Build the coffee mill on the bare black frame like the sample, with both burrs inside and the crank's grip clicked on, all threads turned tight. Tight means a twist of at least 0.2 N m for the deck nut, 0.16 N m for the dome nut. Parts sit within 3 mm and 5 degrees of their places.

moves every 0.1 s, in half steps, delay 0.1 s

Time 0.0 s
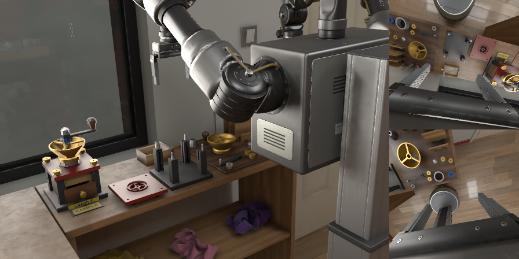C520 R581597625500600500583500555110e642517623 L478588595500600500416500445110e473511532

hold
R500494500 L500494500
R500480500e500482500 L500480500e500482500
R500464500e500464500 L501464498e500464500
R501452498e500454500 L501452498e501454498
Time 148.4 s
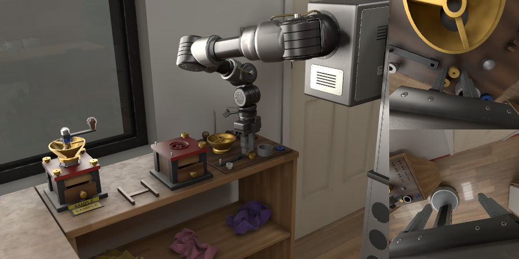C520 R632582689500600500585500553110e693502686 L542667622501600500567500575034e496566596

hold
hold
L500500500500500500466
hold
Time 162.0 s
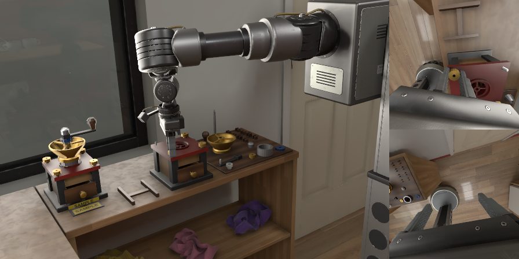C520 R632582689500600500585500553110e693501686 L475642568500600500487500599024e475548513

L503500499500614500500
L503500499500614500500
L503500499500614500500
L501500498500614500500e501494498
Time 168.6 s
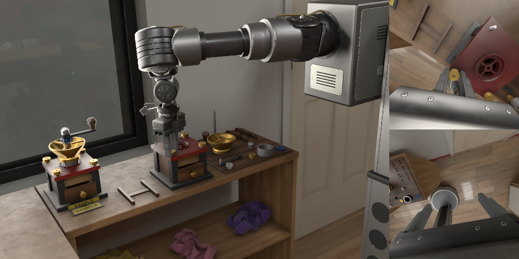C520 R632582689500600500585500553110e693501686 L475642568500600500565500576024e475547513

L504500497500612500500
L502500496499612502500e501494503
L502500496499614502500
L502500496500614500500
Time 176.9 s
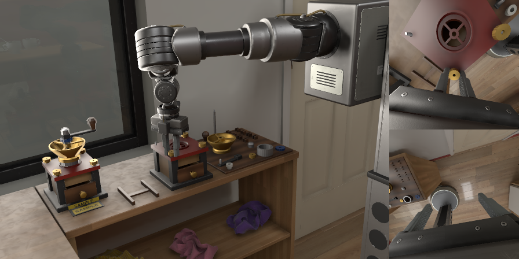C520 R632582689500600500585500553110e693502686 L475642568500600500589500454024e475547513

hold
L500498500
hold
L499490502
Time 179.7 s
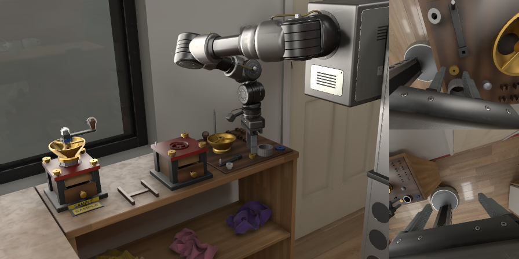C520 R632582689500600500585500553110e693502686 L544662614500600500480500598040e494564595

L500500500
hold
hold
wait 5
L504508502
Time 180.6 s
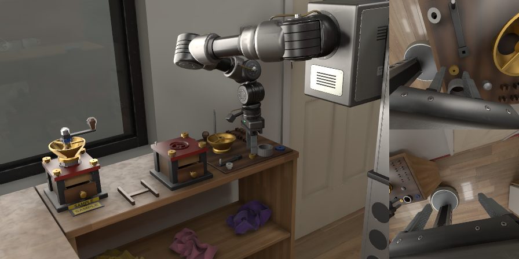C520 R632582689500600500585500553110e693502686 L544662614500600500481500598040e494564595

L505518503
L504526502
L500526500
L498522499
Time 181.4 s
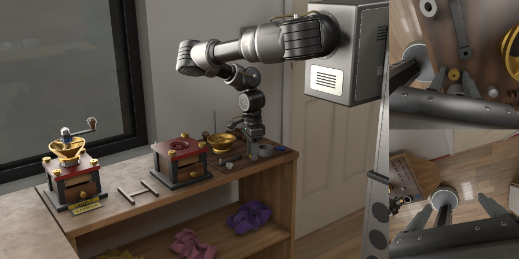C520 R632582689500600500585500553110e693502686 L545668614500600500481500598040e495570595

L500500500501500503460
hold
L500500500500500500500
hold
hold
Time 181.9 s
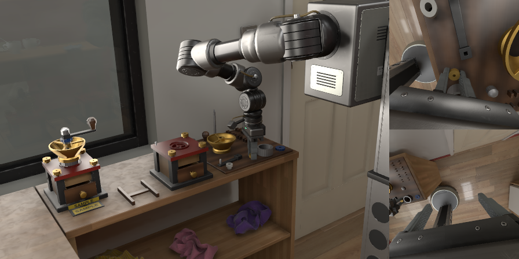C520 R632582689500600500585500553110e693502686 L545669614499600500481500598024e496570595

hold
L498482499500498500500
L492464498500494500500
L470444493500476500500
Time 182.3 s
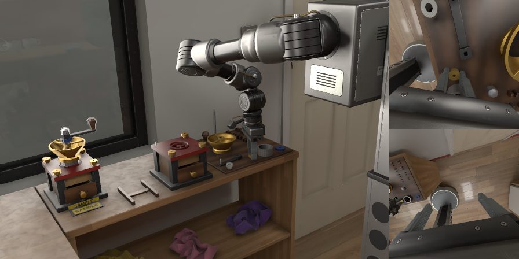C520 R632582689500600500585500553110e693502686 L545667614500600500480500598024e495569595

L447434485500456500500e457440457
L428438482500440500500e450440440
L418448480500434500500e451452427
L415454480500432500500e455460422
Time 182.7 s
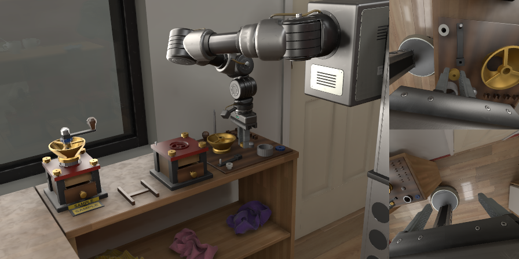C520 R632582690500600500585500553110e693502686 L535655612499600500453499588024e487558587

L415454480500430500500e459458420
L416454479498430499500
L416452479500432500500
L415454480500432500500
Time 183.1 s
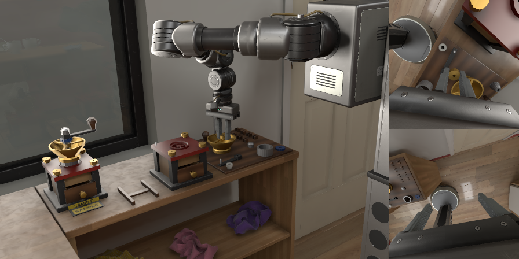C520 R632582689500600500585500553110e693502686 L517645608500600500416500553024e478549569

L415454480500432500500
L414456479500432500500e489468435
L415460480500432500500e493462444
L416474479499430502500e496474455
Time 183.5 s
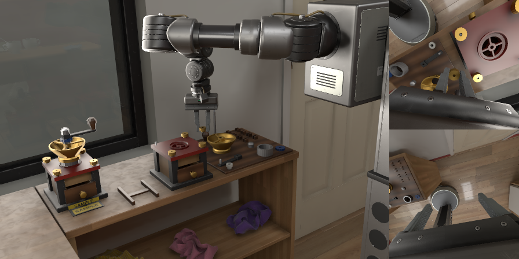C520 R632582689500600500585500553110e693502686 L498635603500600500400500505024e474543553

L418488480499430502500e496492460
L415496480500432500500e495506461
L413498481500432500500e497504467
L414502479500430500500e499504477
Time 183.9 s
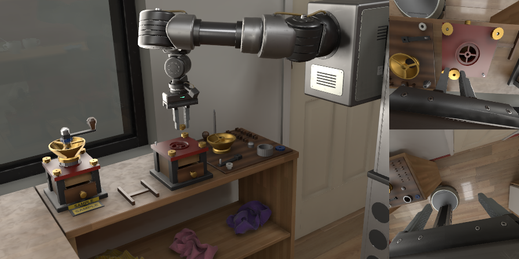C520 R632582689500600500585500553110e693502686 L480631599500600500411500455024e473540543

L416500479500432500500
L426506481499440502500
L438516485499450502500
L461522493501468503500
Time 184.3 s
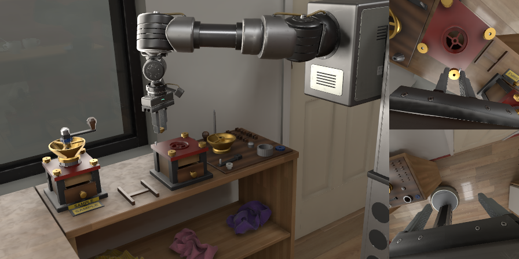C520 R632582689500600500585500553110e693502686 L463632595500600500443500418024e473542539

L484524496502486501500
L496514498
L500504500500500500500
hold
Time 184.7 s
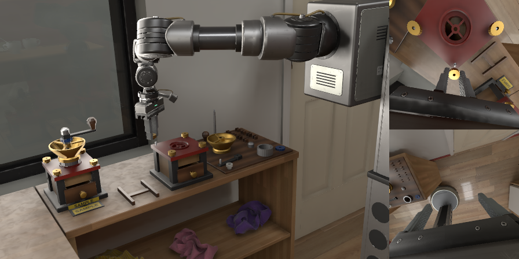C520 R632582689500600500585500553110e693502686 L457636594500600500456500410024e473544539

hold
hold
hold
hold
hold
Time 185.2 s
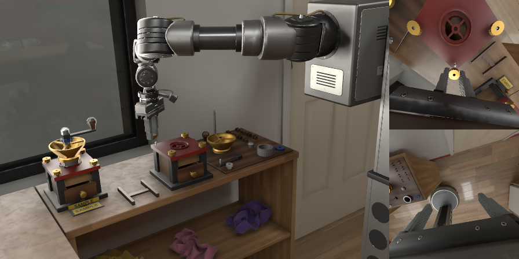C520 R632582689500600500585500553110e693502686 L457636594500600500456500410024e473544540

L509504496
L515508492
L514508491
L507508495
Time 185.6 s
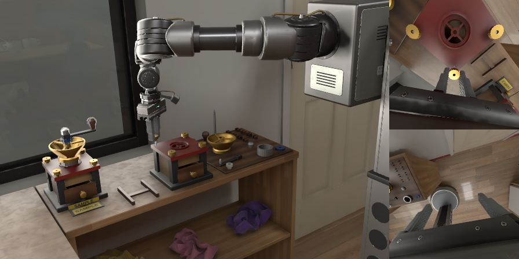C520 R632582689500600500585500553110e693502686 L459637593500600500455500410024e473545539

L503508499
L500510500
L500510500
L500508500
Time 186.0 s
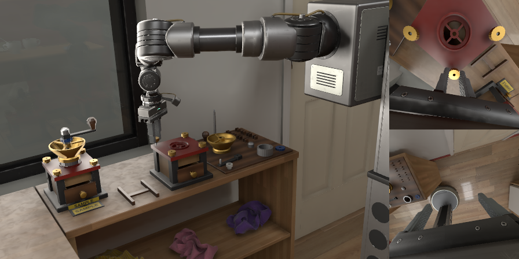C520 R632582689500600500585500553110e693502686 L460639593500600500455500410024e473546538

L500504500
hold
hold
L500506500
L500510500
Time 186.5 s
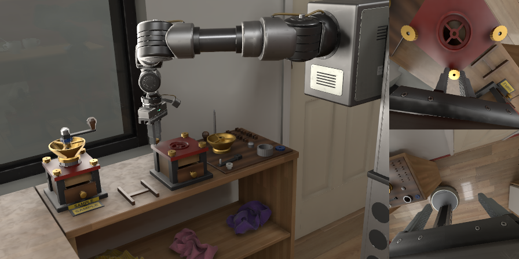C520 R632582689500600500585500553110e693502686 L460640593500600500455500410024e473546539

hold
hold
hold
L501506498500546500500
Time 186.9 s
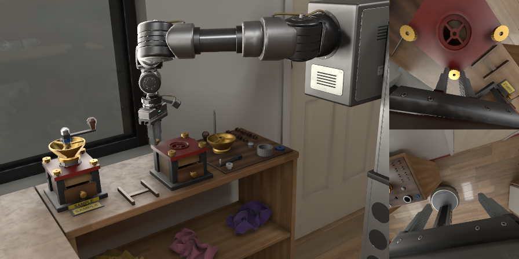C520 R633582689500600500585500553110e693502686 L460641593500600500455500410024e473547539

L501506498500592500500e502490505
L501506498500614500500
L501506498500614500500
L501506498500614500500e502486510
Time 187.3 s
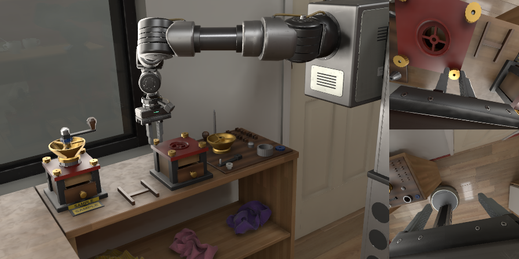C520 R633582689500600500585500553110e693502686 L460641593500600500411500454024e473545539

L501506498500614500500e501492507
L499506497500616500500
L499506497500616500500
L499506497500614500500e500504500
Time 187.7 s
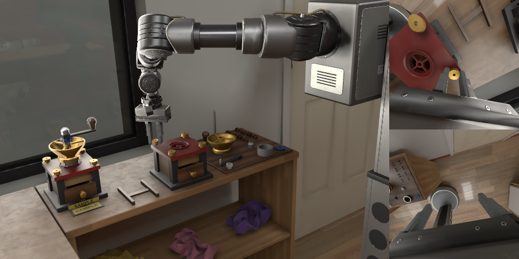C520 R633582689500600500585500553110e693502686 L460641593500600500406500535024e473543540

L498506499500614500500
L498506499500616500500
L498506499502614501500e500508496
L498506499502614501500
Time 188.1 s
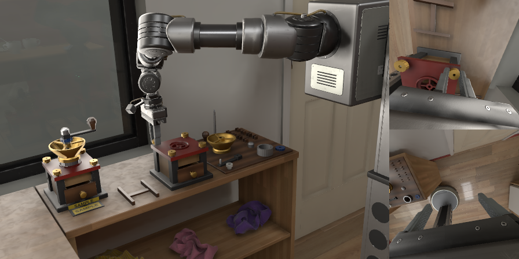C520 R633582689500600500585500553110e693502686 L460641593500600500463500593024e473542541

L498506499502614501500
L498506499500616500500e499500502
L498504499500616500500
L498504499502614501500
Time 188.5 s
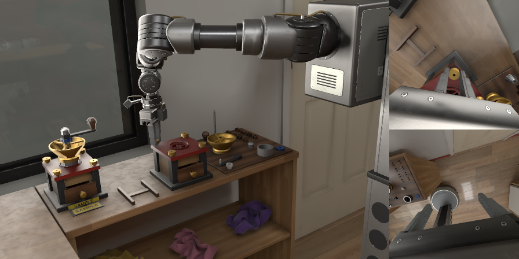C520 R633582689500600500585500553110e693502686 L460641593500600500544500590024e473543541

L498504499502614501500e499508493
L498506499502616501500
L500506500500614500500
L500504500500614500500e499504497
